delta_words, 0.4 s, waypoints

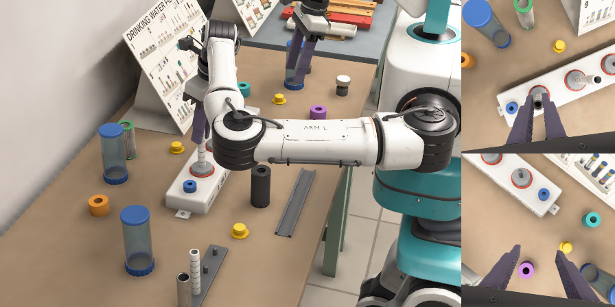R 169 808 1574, -21 98 -4, -21 0 98, 67. L -65 810 1269, -17 98 12, 55 0 84, 17. Base. Camera 1807, 0 56 83, 100 0 0

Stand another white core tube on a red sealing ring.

R right 0 L down 1 open 13 B500500500
